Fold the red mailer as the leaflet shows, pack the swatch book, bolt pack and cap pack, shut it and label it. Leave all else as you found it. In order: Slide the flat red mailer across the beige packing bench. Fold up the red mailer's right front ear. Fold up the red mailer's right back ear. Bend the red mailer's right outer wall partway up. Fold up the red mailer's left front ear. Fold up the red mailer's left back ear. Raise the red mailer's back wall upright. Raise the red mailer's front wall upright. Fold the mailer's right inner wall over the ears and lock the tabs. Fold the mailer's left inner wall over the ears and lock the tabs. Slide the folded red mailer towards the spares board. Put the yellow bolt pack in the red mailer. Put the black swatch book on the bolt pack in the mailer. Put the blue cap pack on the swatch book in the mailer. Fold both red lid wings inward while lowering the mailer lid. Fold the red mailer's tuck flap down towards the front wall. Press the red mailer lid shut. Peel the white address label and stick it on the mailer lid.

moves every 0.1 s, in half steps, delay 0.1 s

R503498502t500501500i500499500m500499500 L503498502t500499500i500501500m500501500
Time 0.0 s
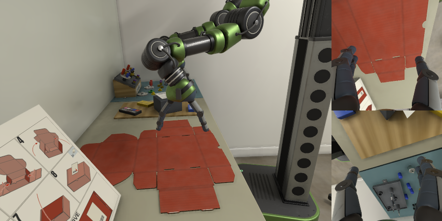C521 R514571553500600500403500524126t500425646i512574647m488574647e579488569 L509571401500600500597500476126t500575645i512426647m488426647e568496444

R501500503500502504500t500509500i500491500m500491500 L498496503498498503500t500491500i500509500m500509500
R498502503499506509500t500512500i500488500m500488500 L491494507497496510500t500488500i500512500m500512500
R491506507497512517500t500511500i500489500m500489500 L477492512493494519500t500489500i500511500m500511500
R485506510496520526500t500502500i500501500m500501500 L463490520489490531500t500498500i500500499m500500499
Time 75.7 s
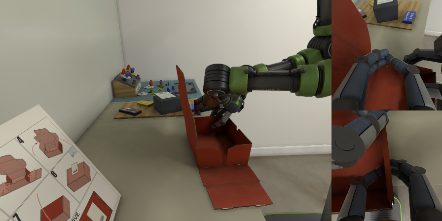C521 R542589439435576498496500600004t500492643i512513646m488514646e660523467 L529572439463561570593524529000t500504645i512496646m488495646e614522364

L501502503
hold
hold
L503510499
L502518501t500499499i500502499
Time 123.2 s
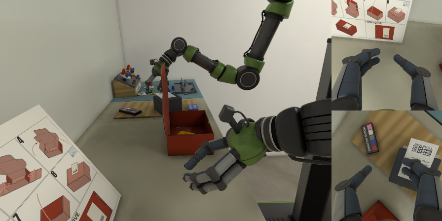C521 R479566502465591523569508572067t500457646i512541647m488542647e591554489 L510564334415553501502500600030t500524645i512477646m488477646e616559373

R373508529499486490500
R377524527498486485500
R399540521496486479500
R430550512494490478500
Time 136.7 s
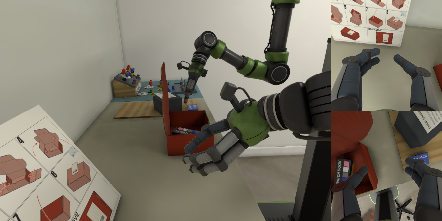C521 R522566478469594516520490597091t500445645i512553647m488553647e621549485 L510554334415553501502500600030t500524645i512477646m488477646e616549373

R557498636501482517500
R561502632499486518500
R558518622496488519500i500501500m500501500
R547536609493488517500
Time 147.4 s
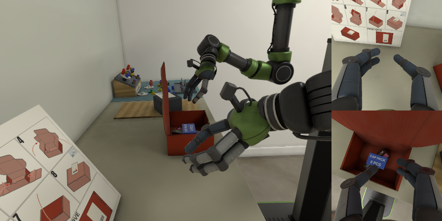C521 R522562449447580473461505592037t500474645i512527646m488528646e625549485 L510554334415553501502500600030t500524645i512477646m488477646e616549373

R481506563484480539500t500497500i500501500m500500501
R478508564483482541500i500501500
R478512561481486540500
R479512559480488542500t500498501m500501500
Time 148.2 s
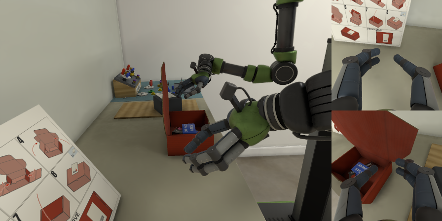C521 R514564469424540449444502583039t500471645i512527646m488528647e627548482 L510554334415553501502500600030t500524645i512477646m488477646e616549373

R482510545480498537500
R486508538483500532500
R491506527489502522500
R496504514493502512500
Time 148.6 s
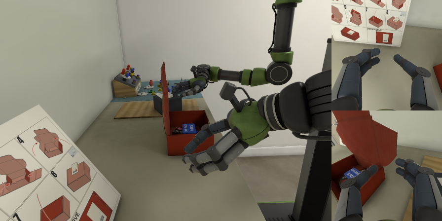C521 R511565475419521445443500582039t500471645i512527646m488528647e624549483 L510554334415553501502500600030t500524645i512477646m488477646e616549373

hold
hold
hold
R502498501 L502498501
R502490501e499492502 L502490501e500492500
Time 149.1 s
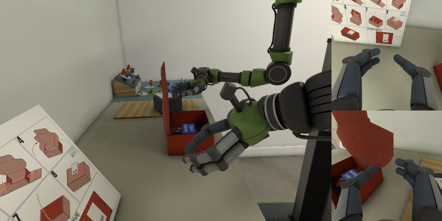C521 R511565476418517445444500583039t500471645i512527646m488528647e623549483 L510554334415553501502500600030t500524645i512477646m488477646e616549373

R502474501e499476502 L502474501e500476500
R502454501e500460500 L502456501e498460499
R503438499e500450500 L502440501e497450498
R503436499e500448500 L502436501e497446498
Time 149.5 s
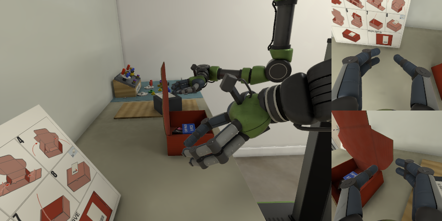C521 R511561476418517445444500583039t500471645i512527646m488528647e623546483 L510549334415553501502500600030t500524645i512477646m488477646e616546373

R503440499e500446500 L503438499e497446498
R502444501e499446502 L503444499e498446499
R502446501e499446502 L503444499e498446499
R502446501e499446502 L502446501e500446500
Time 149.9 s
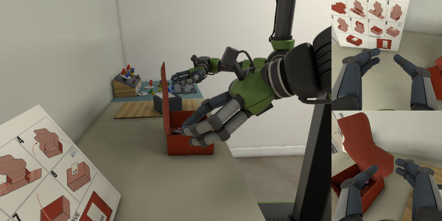C521 R511551476418517445444500583039t500471645i512527646m488528647e623537483 L510539334415553501502500600030t500524645i512477646m488477646e615537373

R502450501e499446502 L502450501e502446501
R502464501e497450501 L502464501e503450502
R502480501
hold
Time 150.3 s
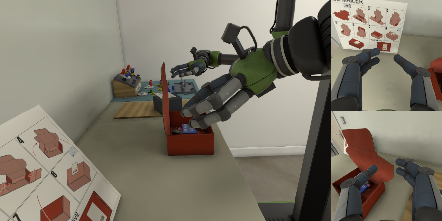C521 R511543476418517445444500583039t500471645i512527646m488528647e623528483 L510531334415553501502500600030t500524645i512477646m488477646e616528373

hold
hold
hold
R503498499 B499498501
B494488507
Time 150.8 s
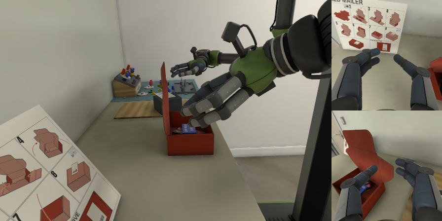C521 R510543476418517445444500583039t500471645i512527646m488528647e623526483 L510531334415553501502500600030t500524645i512477646m488477646e616526373

B486474516
B480461525
B476454529
B476452529
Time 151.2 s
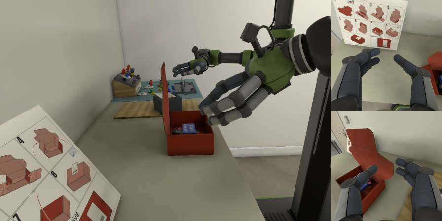C521 R515543481422517440439500579039t500471645i512527646m488528647e627526495 L523531339415553496495500600030t500524645i512477646m488477646e627526386

B478458525
B485471518
B493487509
hold
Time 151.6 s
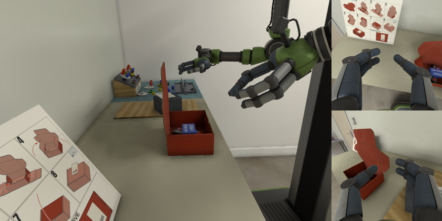C521 R520543490425516436435500576039t500471645i512527646m488528647e631526508 L536530349416553491490501599030t500524645i512477646m488477646e636526398

hold
hold
hold
hold
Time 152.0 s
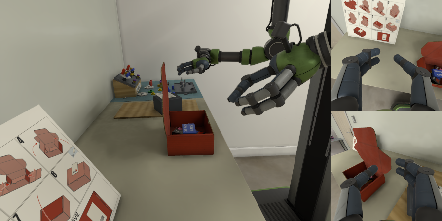C521 R519543486425518436435500576039t500471645i512527646m488528647e630526507 L534532345416554492490499599030t500524645i512477646m488477646e636526398

hold
hold
hold
hold
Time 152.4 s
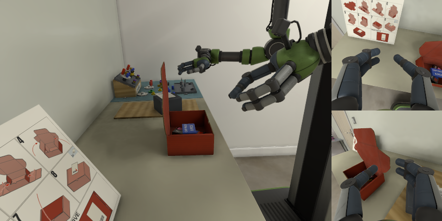C521 R519543488425517436435500576039t500471645i512527646m488528647e630526508 L535531347416553492490500600030t500524645i512477646m488477646e636526398

hold
hold
hold
R497516493500506500500 L490510520501510505500t500505500i500495500m500495500
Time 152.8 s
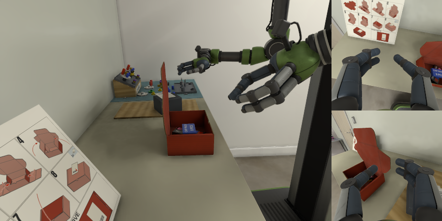C521 R519543488425517436435500576039t500471645i512527646m488528647e630526508 L535531346416553492490500600030t500524645i512477646m488477646e636526398

R487534483500510500500 L477524535503522511500
R480550472500516500500 L463538550504532516500
R476554470500516500500 L457542556505538519500
R481552473500516500500 L455544560507540520500
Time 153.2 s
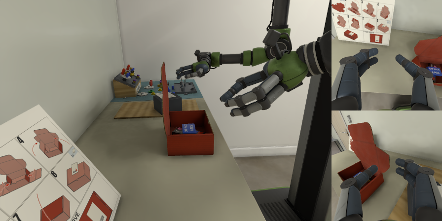C521 R516549484421517441441500580039t500471645i512527646m488528647e632526508 L530536353412547506505498600039t500529645i512473646m488472647e634526396

R485544477500514500500 L456544562507540520500
R492528486 L456542562506540522500
L456542562506540522500
L454542561506540522500
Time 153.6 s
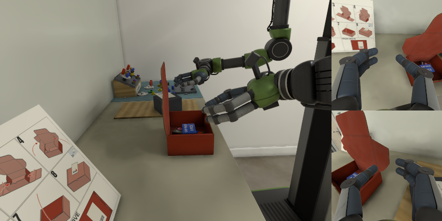C521 R514555481417517446446500584039t500471645i512527646m488528647e632526508 L522544364411535528529497596040t500529645i512472646m488472647e629525392

R502500501 L454544561505540519500
L452544562505540519500
L453544560505540519500
L457540556506536517500
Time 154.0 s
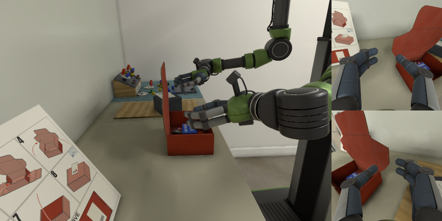C521 R514556481417517446446500584039t500471645i512527646m488528647e632526508 L515550374415525547548498588040t500529645i512472646m488472647e622524387

L466532545504530514500
L480518530502518508500
hold
hold
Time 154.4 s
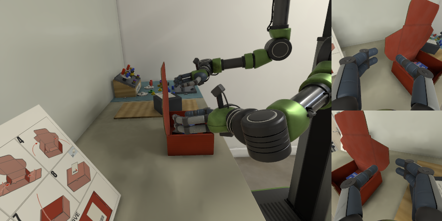C521 R514556481417517446446500584039t500471645i512527646m488528647e632526508 L509555381422517560561500579040t500529645i512472646m488472647e610520381

hold
hold
L502500501
R491500495500496500500 L493502508500504500500
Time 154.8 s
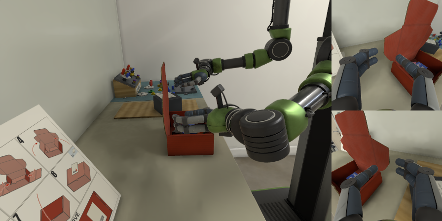C521 R514556481417517446446500584039t500471645i512527646m488528647e632526508 L509555381422517560561500579040t500529645i512472646m488472647e610520381

R477502484500490500500 L479504520500512500500
R462506473500482500500 L466506531500518500500
R456508469500480500500 L455508536500520500500
R452510467500482500500 L456510539500518500500
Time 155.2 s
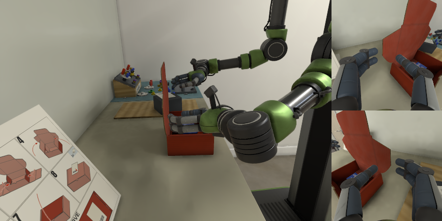C521 R509557478422517440439500579039t500471645i512527646m488528647e624526510 L505556385427517567568500574040t500529645i512472646m488472647e602517378

R453510465500484500500 L456510539500516500500
R460508469500488500500t500505500i500496500m500495500 L464508537500512500500t500496500i500505500m500505500
R470504475500492500500 L473504530
R481502484t500505500i500496500m500495500 L483502520498504499500t500496500m500505500
